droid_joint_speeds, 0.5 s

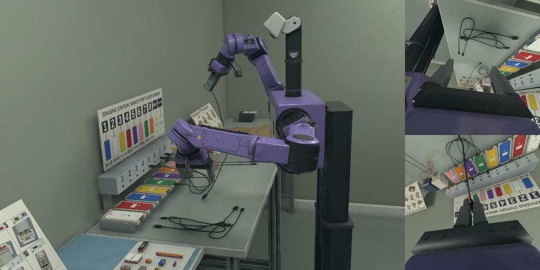R joints 159 29 75 111 -21 -121 140, 382 -99 478, 52 -26 -81, 45 89 0, 11. L joints 153 89 34 110 -17 -110 -44, 398 329 241, -12 -56 -82, 98 -21 0, 84. Torso joints 830. Base. Camera 261 1574 691, 9 -97 -24, -100 -8 -5

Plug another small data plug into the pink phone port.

[-0.16, 0.83, -0.14, 0.60, -0.07, 0.03, -0.20, 1.00, 0.00, 0.00, 0.00, 0.00, 0.00, 0.00, 0.01, 0.11, -0.001, 0.000, 0.000, 0.000]
